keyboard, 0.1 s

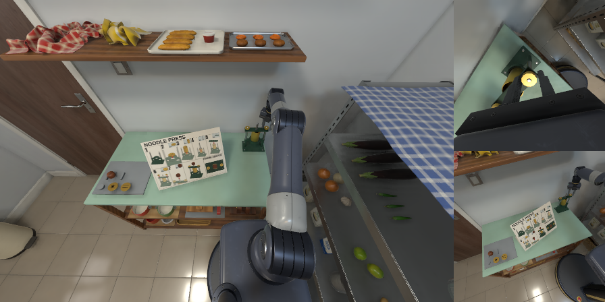R 251 658 708, 0 100 1, 85 1 -53, 37. Base. Head 0 52. Camera 849, 0 79 62, 100 0 0

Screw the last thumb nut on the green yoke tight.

> q1 x35
